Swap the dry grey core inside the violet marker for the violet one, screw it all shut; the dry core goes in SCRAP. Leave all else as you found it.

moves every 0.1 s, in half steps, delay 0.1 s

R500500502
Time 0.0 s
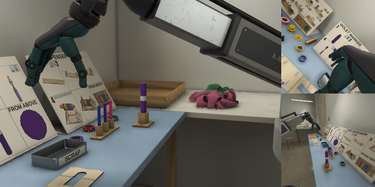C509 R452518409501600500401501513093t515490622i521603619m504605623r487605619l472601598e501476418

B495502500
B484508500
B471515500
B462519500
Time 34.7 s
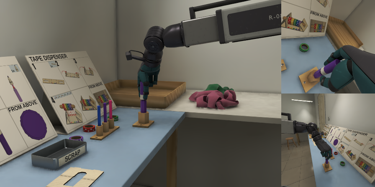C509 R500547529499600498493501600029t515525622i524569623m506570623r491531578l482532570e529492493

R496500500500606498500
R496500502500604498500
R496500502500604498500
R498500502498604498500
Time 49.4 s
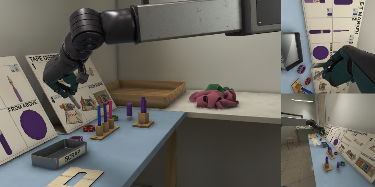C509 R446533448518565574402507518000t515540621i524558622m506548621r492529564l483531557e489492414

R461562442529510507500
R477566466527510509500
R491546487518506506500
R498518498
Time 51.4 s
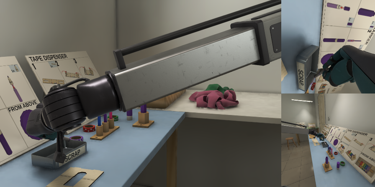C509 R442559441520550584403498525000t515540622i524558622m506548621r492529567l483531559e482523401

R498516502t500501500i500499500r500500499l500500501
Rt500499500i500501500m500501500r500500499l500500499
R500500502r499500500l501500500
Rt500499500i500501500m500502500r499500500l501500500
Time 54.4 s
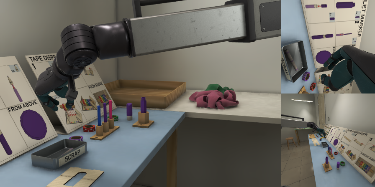C509 R447537452515574565402505517016t515533620i524563622m506565622r491531576l482532568e493491425

R536490604462490502500m500502501
R536492602464490502500
R538492602464490502500
R538492602464490502500
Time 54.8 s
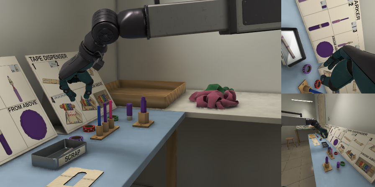C509 R455536472510589544401507508023t515528622i524567623m506567623r491531578l482532570e504484455

R536492604463490504500
R536496604463490504500
R537506600463490504500
R533520592465490505500
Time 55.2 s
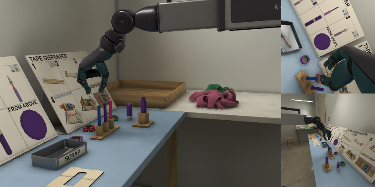C509 R463534493504598519400505499024t515528622i524567623m506567623r491531578l482532570e513482485

R522548566471490505500
R511570535480494504500
R503568512
R500548502
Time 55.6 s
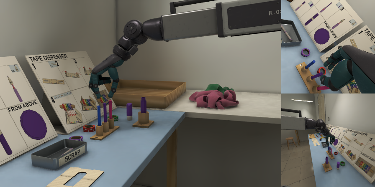C509 R467545504500600500400500493024t515528622i524567623m506567623r491531578l482532570e517493500

R500524500500500500500
R500508500
hold
hold
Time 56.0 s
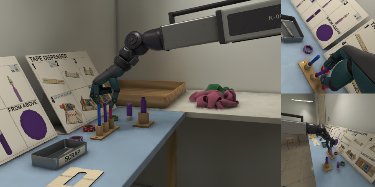C509 R467550504500600500400500493024t515528622i524567623m506567623r491531578l482532570e517495500

hold
hold
R498500498
hold
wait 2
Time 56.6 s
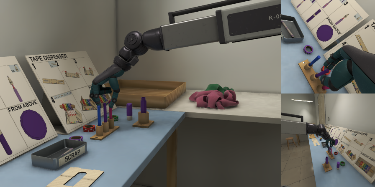C509 R467550504500600500400500493024t515528622i524567623m506567623r491531578l482532570e517495500

R502502504t500503500i500497500m500496500
R503502506t500505499i500498500m500498500r500500499l501500500
Rt500502500i500499500r500501500l500501501
Rt500504500i500497500m500497500r500501500
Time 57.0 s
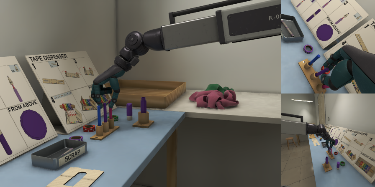C509 R468550505500600500400500493018t515531622i524565623m506565623r491531578l482532570e517495500

Rt500504500i500495499m500495500r499500500
Rm500495500r500499499
Rt500504500i500497499m500495500
Rt500503500i500499500m500495500l501500500
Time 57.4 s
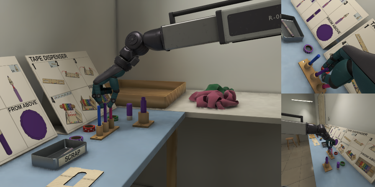C509 R468550504500600500400500493009t515536622i524560622m506559623r491531578l481533571e517495500

Rt500503500m500495500
Rt500504500m500495500
Rt500504500i500499500m500495500
Rt499502500i500498500
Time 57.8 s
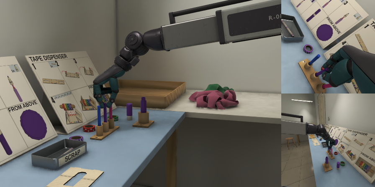C509 R468550504500600500400500493003t516539622i524560622m506554623r491531578l482532570e517495500

Rt500502499i500501500m500499499
Rt500507497i499499500m500498498r500499497l501500498
Rt501508497i499498500m500498498r500499496l501499496
Ri499496499m500497499r500499496l502499496
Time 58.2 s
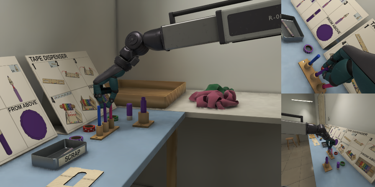C509 R467550504500600500400500493001t515541621i524560622m506552622r492531577l482532569e517495500

R498490502t500505499r500499496l502499496
R498480502t500503499m500499500r500499496l501499496
R500476500r500499496
R500476500r500499496l500500498
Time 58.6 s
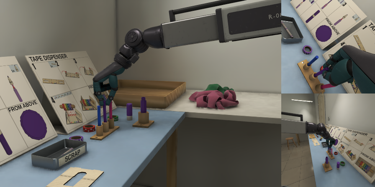C509 R467547505500600500400500493000t515541622i524560622m506551622r492529572l483531564e517494500

R500484500r500500497
hold
hold
hold
R498470502500498500500i500498500m500501501l501500501
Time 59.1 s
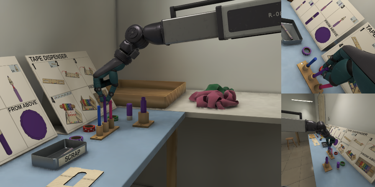C509 R468545504500600500400500493000t515540622i523560622m506551622r492529570l483531562e517491500

R498438502l501500502
R500416500500492500500
R502406500500488500500t500503499m500499499r500501500
R509406509500486500500t500502499l500501502
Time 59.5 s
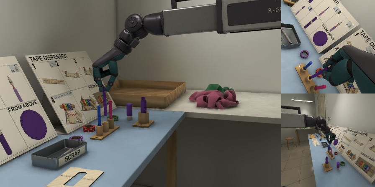C509 R467531504500600500401500488000t515541622i524560622m506552623r492529570l483531562e517477501

R522414518498484500500r500500501l500501503
R545442536498484498500m500500501
R563472552500484498500i500499500r499500501
R576494562500484500500t501502500l500500502
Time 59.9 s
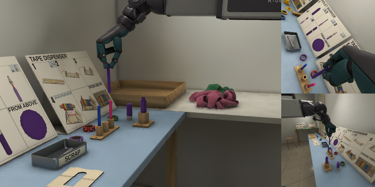C509 R475515510500600500403500477000t515540622i524560622m506551623r492530572l483531564e524466509

R578502562498486500500
R578506564498486498500i499498500
R576506562500484498500l501500502
R567506553500484498500r501500500
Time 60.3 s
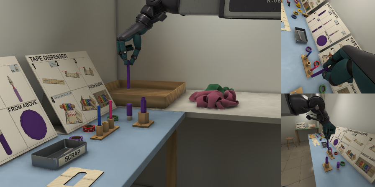C509 R489515521499600500405499468001t516540622i524560622m506551623r491530573l482531565e535466519

R552504541500486498500
R530502525500492498500t500502499i500499500
R509502509500496498500
hold
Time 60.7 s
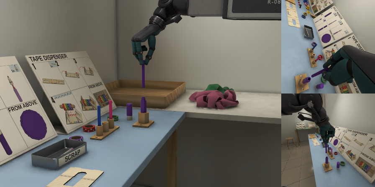C509 R501516530499600500409499459001t516540622i524560622m506551623r492530574l483531567e543467528

hold
R493526505
R489548507
R491546505
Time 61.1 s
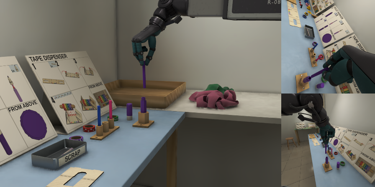C509 R500518530500600500409500459001t516540622i524560622m506551623r492530574l483531567e543468529

R496534502
R498528500
R498526500
R498514500
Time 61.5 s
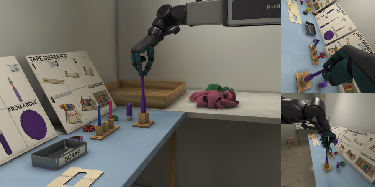C509 R500526531500600500409500459001t516540622i524560622m506551623r492530574l483531567e542475529

hold
hold
R500524498
R502548496
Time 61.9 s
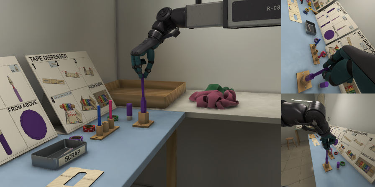C509 R499528531500600500409500459001t516540622i524560622m506551623r492530574l483531567e542478529

R502562496
R500560500
R498552500
R498540500
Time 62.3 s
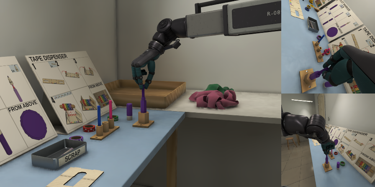C509 R500540530500600500409500459001t516540622i524560622m506551623r492530574l483531567e542487529

R498522500
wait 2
Rt500501500r499500500
Rr499500500
Rt500499500i500501500r501500500
Rm500501500r501500500
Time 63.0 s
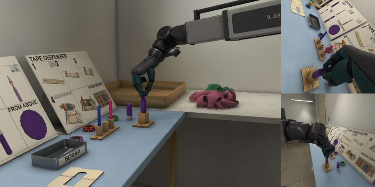C509 R500545530500600500409500459002t516539622i524561623m506551623r492530575l483531567e542491529

Rt500499500i500502500m500502500
Rt500499500
Rt500497500i500503500m500504500
Rt500493500i500506500m500508500r499500501l500500501
Rt500492500i500507500m500512500r499500502l500501502
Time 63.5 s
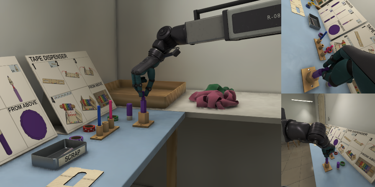C509 R500545530500600500409500459007t515537622i524564623m506555623r493530575l483531567e542491529

Ri500504500r499501502
Ri500501500r499501502l500501502
Ri500498500l500501502
R500496500t500498500
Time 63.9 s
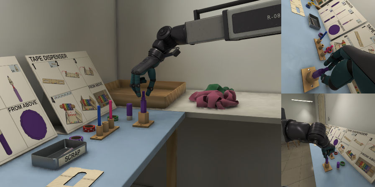C509 R500545530500600500409500459021t515531622i524568623m506565623r491531578l482532569e542491529

R498470500500494500500t500495500i500503500m500504500
R493444505500484500500t500492500i500507500m500508500l500500501
R479446528500474500500t500490500i500510500m500510500
R461466550500468498500t500491500i500508500m500509500
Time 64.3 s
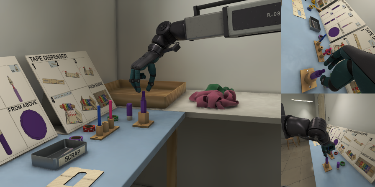C509 R499537531500600500412500452032t515525622i524572623m506571623r491532578l482532570e539484533

R447490565500464498500i500504500
R447510565500462500500
R459540552498464500500
R470564535500464500500
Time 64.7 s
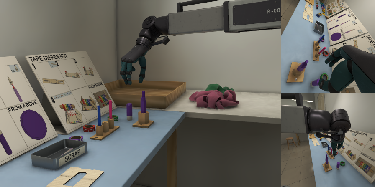C509 R489536544500600500428500430045t515518622i524578623m506578623r491532578l482532570e523486551

R484572519500464500500
R493568505500466500500
R498540500500478500500
R500514498
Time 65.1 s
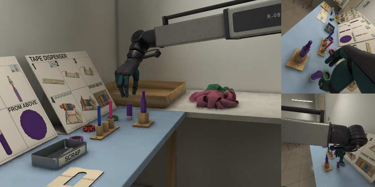C509 R486551548500600500448500415045t515517622i524578623m506578623r491532578l482532570e515497557

hold
hold
R498524500t500503500i500498500m500497499
R498550500t500507500i500495500m500494499
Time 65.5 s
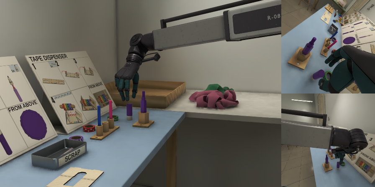C509 R487552548500600500449500414045t515517622i524578623m506578623r491532578l482532570e515499557

R498566500t500506500i500495500
R498568500t500501500i500499500m500499500
R500558500t500507498i499496499m500496499r500499498l501500500
R500538500t499500500i500498500m500499500r500500499l500500501
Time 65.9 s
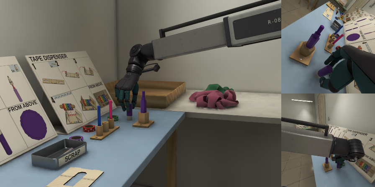C509 R486565548500600500449500414036t515523622i524574623m506573623r491532578l482532570e515511557

R500520500t500505499i500497500m500498500l501500500
Rt501514496i499492499m500493498r500499496l501500498
Rt500499500i500501500m500501500r500499500l500501501
Rt500496501i500501500m500501501r500500501
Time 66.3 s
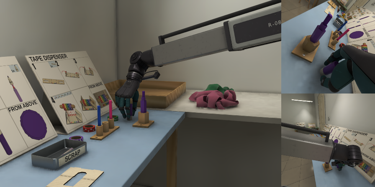C509 R487569548500600500449500414020t515533620i523567622m506568621r491531577l482532569e515513557

Rt500493503i501503501m500499502
Rt500497501i500502500m500497501
Rm500495500
Rm500494500r500500499
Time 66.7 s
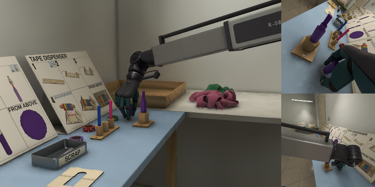C509 R487569548500600500449500414028t515526622i524571623m506568623r491531579l481533570e515513557

Rt501512497i500493499m500495498r500499498l501500499
Rt500501500i500501500m500499500r500500499l501500500
Rt500503500i500498500m500499500
Rt499496501i500497500m500501500
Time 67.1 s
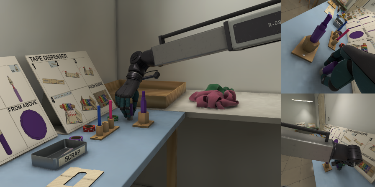C509 R487569548500600500449500414022t515530621i523569622m506564623r491531578l482532570e515513557

Rt500499500i500493500m500499500
Rt501511497i500497500m499494498r500499498l501500499
Rt502523491i499494498m499488495r500499496l501499496
Rt503529488i498491497m499485494
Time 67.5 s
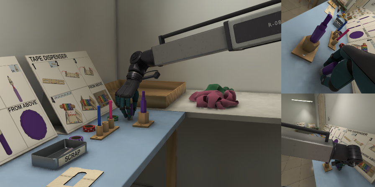C509 R487569548500600500449500414018t515530621i523564623m506562622r491531578l482532570e515513557

Rt502524489i498489496m500485493r500499496l502499496
Rt502523490m500484493r500499496l502500496
Ri499488497r500499496l501500496
Rt501523490r500499496l501499496
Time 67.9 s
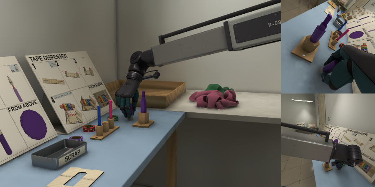C509 R487569548500600500449500414014t517534621i523565622m507561622r492530573l484531564e515513557

Ri499489497r500499496l500499496
Ri498490497r500499496l500500496
R498496500t500522491i498491498m498486494r500499496
R498474500t500521491i499492498r500500496l500501498
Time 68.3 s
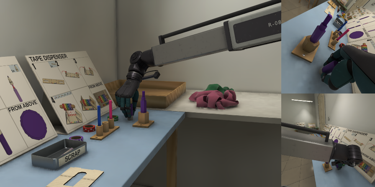C509 R487569548500600500449500414014t517534621i523564622m507561622r492529569l483531558e515513557

R500448500r500500496
R500422500t500519492
R500406500t499518492i498492498m499487494r500500497
R500398498t499518493i498493498
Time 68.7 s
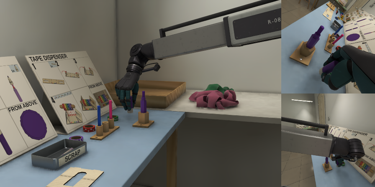C509 R487559548500600500449500414014t517534621i524564622m506561623r492528565l483531557e515504557

R500402496500496498500t499517493
R503426492500482498500
R507450489500470500500t500519492
R512466483500466500500t501520491i499491498m500486493
